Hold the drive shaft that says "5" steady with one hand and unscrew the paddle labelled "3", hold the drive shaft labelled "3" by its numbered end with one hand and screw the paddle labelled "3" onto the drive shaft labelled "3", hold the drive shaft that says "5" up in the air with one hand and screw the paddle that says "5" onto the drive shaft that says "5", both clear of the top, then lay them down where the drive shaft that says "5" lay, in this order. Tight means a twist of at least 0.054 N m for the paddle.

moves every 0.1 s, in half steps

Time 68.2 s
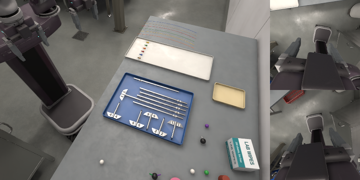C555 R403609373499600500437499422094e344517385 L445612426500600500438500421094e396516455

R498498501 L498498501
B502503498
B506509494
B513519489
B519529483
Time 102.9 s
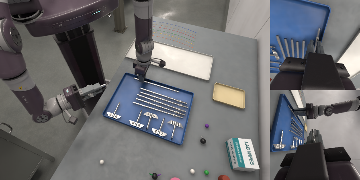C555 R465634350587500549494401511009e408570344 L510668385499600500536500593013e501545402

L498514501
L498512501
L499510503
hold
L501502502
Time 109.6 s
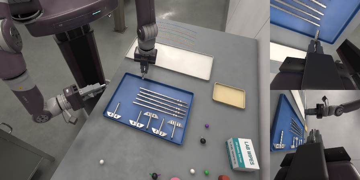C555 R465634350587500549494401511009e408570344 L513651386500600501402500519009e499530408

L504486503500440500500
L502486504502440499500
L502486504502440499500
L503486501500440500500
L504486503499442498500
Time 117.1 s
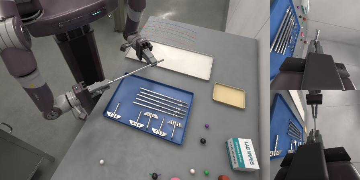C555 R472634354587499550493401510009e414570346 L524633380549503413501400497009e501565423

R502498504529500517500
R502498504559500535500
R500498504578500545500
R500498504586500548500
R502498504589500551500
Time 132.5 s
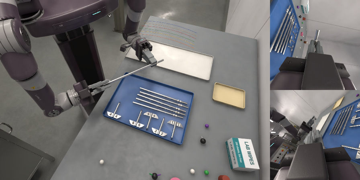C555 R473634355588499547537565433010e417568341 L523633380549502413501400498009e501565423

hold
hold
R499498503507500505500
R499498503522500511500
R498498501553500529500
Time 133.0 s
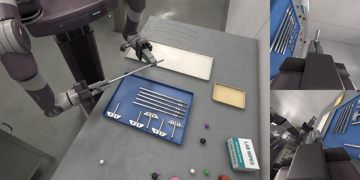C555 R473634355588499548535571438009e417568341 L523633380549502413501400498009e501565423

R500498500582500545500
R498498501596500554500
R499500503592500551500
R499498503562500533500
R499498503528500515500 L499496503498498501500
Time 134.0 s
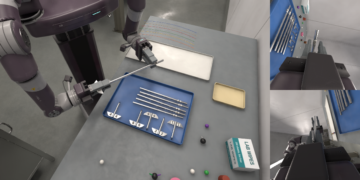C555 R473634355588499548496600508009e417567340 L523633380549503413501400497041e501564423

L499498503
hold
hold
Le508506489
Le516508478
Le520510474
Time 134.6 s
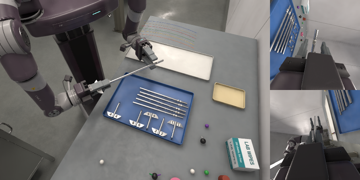C555 R473634355588500548496600508009e417567340 L523633380550503413501400498046e502565420

L498500501e518508475
L496500500505500502500
L489500497513500507500
L482498491523500513500
L475500486532500519500
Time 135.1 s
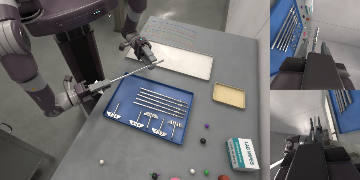C555 R473634355588500548496600508009e417567340 L522633379549513414506401488046e502560415

L468502483542502525500
L463502481550504531500
L460502480551506532500
L460502480551506534500
L460500480551506534500
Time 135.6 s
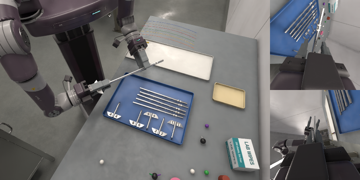C555 R473634355588499548496600508009e417567340 L513634374539554425527416453046e492532412

L459500483551504534500
L459500483553502533500
L463500481553502529500
L472498485541502522500
L482498491528500515500
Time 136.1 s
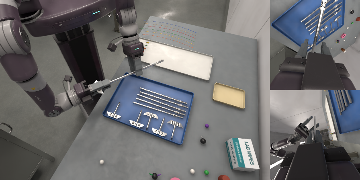C555 R473634355588500548496600508009e417567340 L503635369516590460545458421046e486517412

L488498495521500510500
L487498493518500509500
L480498492516500510500
L480500492521500510500
L482500491528500510500
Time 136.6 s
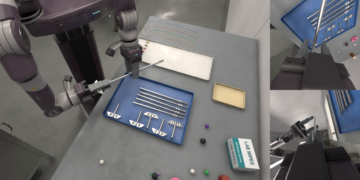C555 R473634355588500548496600508009e417567340 L499635367508597475548474416046e485516407

L481500490535500511500
L478500493529500512500
L484498495520500508500
L493498499509500504500
hold
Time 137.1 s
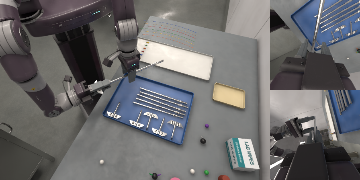C555 R473634355588499548496600508009e417567340 L495635364500600499549499413046e484520402

hold
L499498503
L499498503500500500460
L498498505500500500460
L496498509500500500464
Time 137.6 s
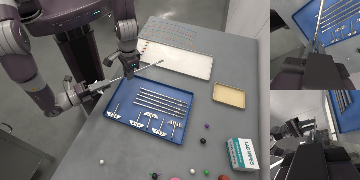C555 R473634355588500547496600507009e417567340 L494635365499600499549500413009e484520402

hold
L498498505
hold
hold
R501498502499502498540
R499498503499502498540
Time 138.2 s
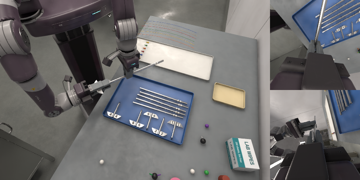C555 R473634355588499548497600507009e417567340 L494635365499600499549500413009e484520402

R499496503500502500540
R499496503502500499540
R501498502501500497540
R501500502499500498540 L501498502
R501498502500502500540
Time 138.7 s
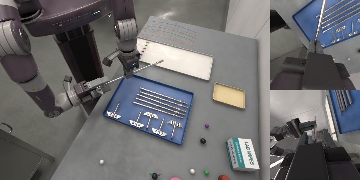C555 R473634355588499548497600507069e417567340 L494635365499600499549500413009e484520402

R499496503500502500540
R499498503500500500500
R499498503
R496498500496500497500
R487498498488500495500
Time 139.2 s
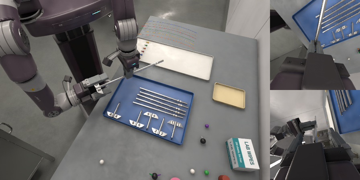C555 R472634355588499547498600506093e417567339 L494635365499600499549500413009e484520402

R475498491476500488500 L502498504500506500500
R460498480462500479500 L504498503500516500500
R451496476450498474500 L509500504500530500500
R450492477441496472500 L516502505500546500500
R458484479432494472500 L522504507498562501500
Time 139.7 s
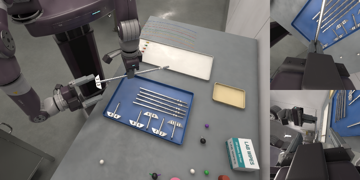C555 R463634350588500548516594471093e408566337 L496636366499600500529500404009e486521402

R470476486426490475500 L526504507498576501500
R480470492426488480500 L530504509500582500500
R487466496425486482500 L531504508500586500500
R489464497425486482500 L530506509500586500500
R491464496425486482500 L529506508500586500500
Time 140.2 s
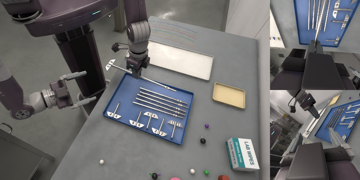C555 R457627346584518551537551422093e404551339 L503638367499600501455500411009e490523402

R491466496431486484500 L529506508498584501500
R491470496439488487500 L530504509498584501500
R494476497452490489500 L530504509497586499500
R496482500467492492500 L529506508499586498500
R498488501482496496500 L529506508500586500500
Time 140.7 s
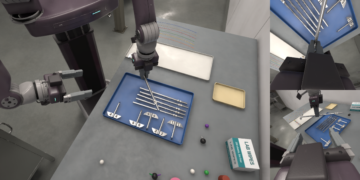C555 R455620345582533546548503412093e403537344 L511640368499600500405499470009e495525403

R498494501492498497500 L529506508500586500500
L531504507498584501500
L529506508500584500500
L529506508499586498500
L529506508497586499500
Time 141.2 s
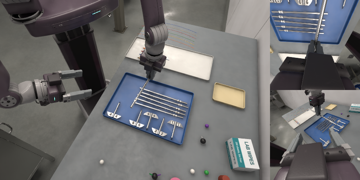C555 R455620345582534546549500413093e402536344 L519642370500600501412499547009e500528403

L529504508498586501500
L529504508500584500500
R501498502 L529508508500584500500
L529512508498584501500
L529524508498582501500
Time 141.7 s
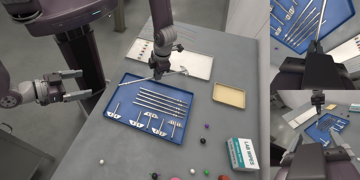C555 R455619345582533546549500413093e402536344 L528646371499600500479500598009e505531404

L524542508497578499500
L522562507497570499500
L522580507499562498500
L517584507500552500500
L512578505497538499500
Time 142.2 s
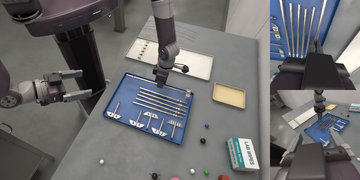C555 R455620345582534546548500413093e402536344 L533665372499600501536500593009e511547402

L506562503497524499500
L502544504
L499524503499504498500
L498512501
hold
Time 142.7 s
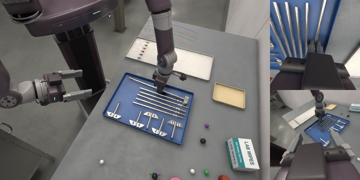C555 R455619345582534546549500413093e402536344 L534674372500600500544500590009e513557401

L499500503
hold
hold
hold
hold
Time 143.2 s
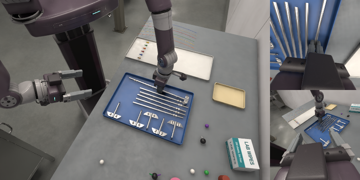C555 R455619345582533546549500413093e402536344 L534674372500600500544500590009e513557401

hold
hold
L498500501500500500510
L498500501500500500504
hold
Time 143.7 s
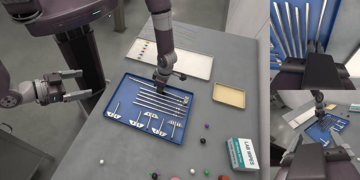C555 R455619345582534546549500413093e402536344 L534674372500600500544500590013e513557401

hold
L499496503
L499488503
L497476499501496502500
L494462492501486502500
L484450481500472504500
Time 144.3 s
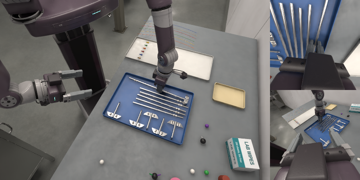C555 R455619345582534546549500413093e402536344 L533670372499600500540500592013e512554401

L474438466501454506500
L462438452503436510500
L451446440502422512500
L445460429498410514500
L443478426497404515500
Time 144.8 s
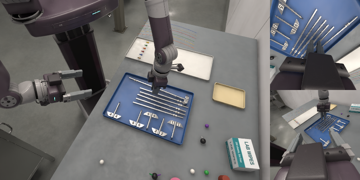C555 R455619345582533546549500413093e402536344 L523656358491600497480501598013e505546398

L443500426495404516500
L446518427491406514500
L451534431490412512500
L458544441488424508500
L467546454489440506500
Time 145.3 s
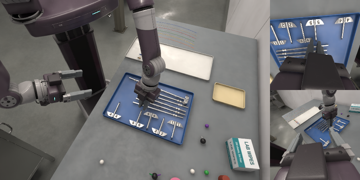C555 R455619345582534546549500413093e402536344 L510661339488598482416500554013e498554392

L480536470493458504500
L489524483495474503500
L495510494
hold
L501498502
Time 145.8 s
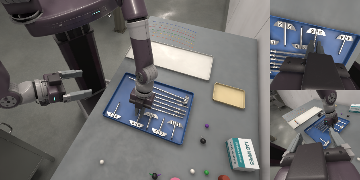C555 R455619345582533546549500413093e402536344 L506667334491597476406499535013e495560391

hold
L501500502
L501502502
L502504504
L503508505
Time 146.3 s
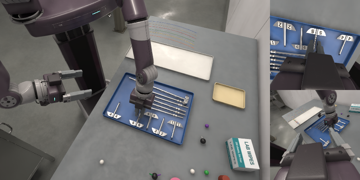C555 R455619345582533546549500413093e402536344 L507668334491597476406500535013e495561391

L501514506499500498500
L500518504
L499516503
L501514502
L500512504
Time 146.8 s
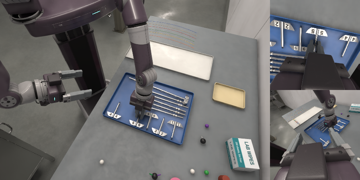C555 R455619345582533546549500413093e402536344 L507672334491597476406500535013e495564391

L500506504
L501502502
hold
hold
L501504502498500501487
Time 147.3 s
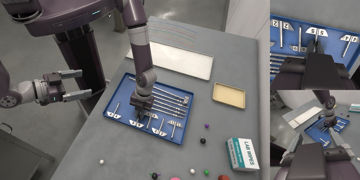C555 R455619345582533546549500413093e402536344 L507673335491597476406500535013e496565391

hold
L499504503500500500500
hold
L499500503
L499492503
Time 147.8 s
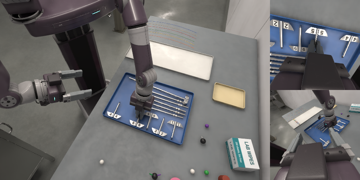C555 R455619345582533546549500413093e402536344 L507673335491597476406500535009e496565391

L497480504
L496460505501504502500
L489444510502508504500
L482426514503512505500
L475412517505518509500
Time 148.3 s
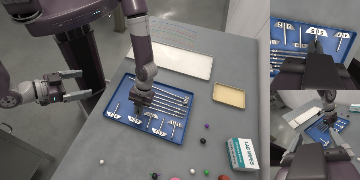C555 R455619345582533546549500413093e402536344 L505662336488597477408498540009e495554391

L466402522506526511500
L456402527505530513500
L445406533498534514500
L436414538489538517500
L425424541478542518500
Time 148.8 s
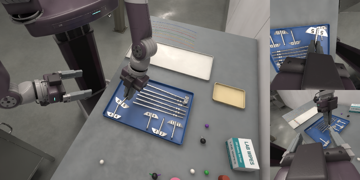C555 R455619345582533546549500413093e402536344 L492638343473594481423491563009e492533397

L421436543472542519500
L425446541470538520500
L436458533473532518500
L454470524480524513500
L471480517488516508500
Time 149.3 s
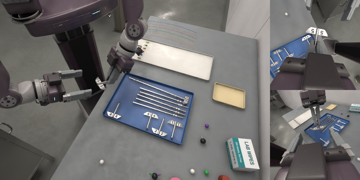C555 R455619345582533546549500413093e402536344 L475626351453583471447500585009e489522406

hold
L496496505498502501500
L499498503498500501500
hold
hold
